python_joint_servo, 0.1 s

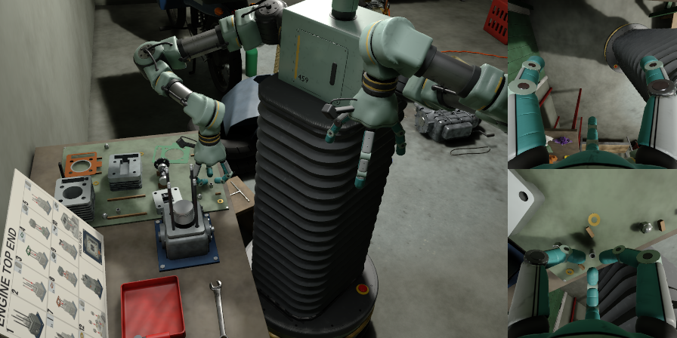R joints 67 43 -96 130 -149 103 63, 337 -167 25, 0 0 -100, -100 9 0, 23, tips 0 -19 132, 17 10 132, -17 10 132. L joints 126 63 -91 123 -109 135 -76, 339 302 386, 0 0 -100, 0 -100 0, 142, tips 0 82 147, 71 -41 147, -71 -41 147. Torso joints 378. Base. Camera 1050 670 971, -57 -53 -63, -70 71 3
right.servo_j([1.167, 0.745, -1.667, 2.272, -2.601, 1.798, 1.094])
right.gripper.move(0.023)
right.move_thumb(0.000, -0.019, 0.132)
right.move_index(0.017, 0.010, 0.132)
right.move_middle(-0.017, 0.010, 0.132)
left.servo_j([2.196, 1.092, -1.582, 2.138, -1.904, 2.361, -1.325])
left.gripper.move(0.142)
left.move_thumb(0.000, 0.082, 0.147)
left.move_index(0.071, -0.041, 0.147)
left.move_middle(-0.071, -0.041, 0.147)
torso.move(0.378)
base.move(0.000, 0.000, 0.000)

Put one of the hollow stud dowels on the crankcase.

right.servo_j([1.125, 0.743, -1.680, 2.241, -2.640, 1.762, 1.100])
